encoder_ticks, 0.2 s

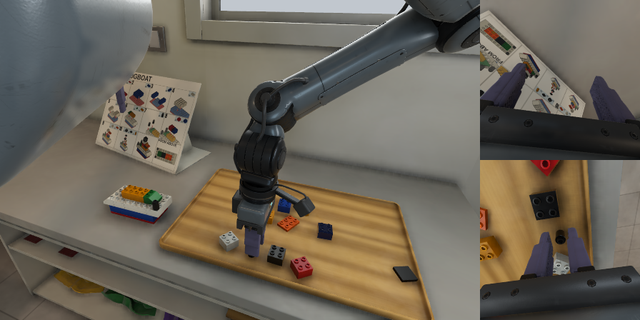R joints 72 62 -123 129 -53 -35 83, 231 -278 43, 0 0 -100, -90 44 0, 24. L joints 43 -10 -3 66 -16 -110 24, 631 114 209, 0 0 -100, 0 100 0, 94. Torso joints 683. Base. Camera -158 -197 451, 87 -10 -47, -11 -99 2
2871,2751,645,3510,1450,1650,2991,24,2539,1929,2012,2797,1870,791,2324,94,683,0,0,2048

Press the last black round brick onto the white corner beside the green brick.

2853,2745,643,3490,1473,1645,2971,24,2539,1929,2012,2797,1870,791,2324,94,683,0,0,2048
